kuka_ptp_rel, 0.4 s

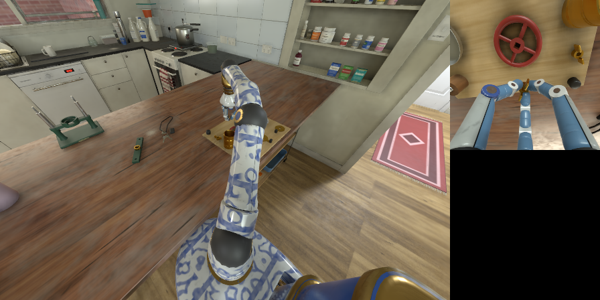R joints 64 48 42 49 -31 87 -83, 473 -436 81, 5 -6 -100, 64 76 -1, 11, tips 0 -13 147, 9 6 146, -14 9 146. Torso joints 420. Base. Head -46 46. Camera -4 93 556, 48 -50 -72, -72 -69 0

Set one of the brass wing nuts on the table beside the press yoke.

PTP_REL {A1 0.02, A2 0.07, A3 0.00, A4 -0.11, A5 0.01, A6 0.04, A7 -0.08}
GRIP(0.0)
SET_index({index_x 0.9, index_y -1.3, index_z -0.2})
SET_middle({middle_x -1.0, middle_y -1.3, middle_z -1.1})
SET_base({forward 0.1, left 44.5, turn_left 0.04})
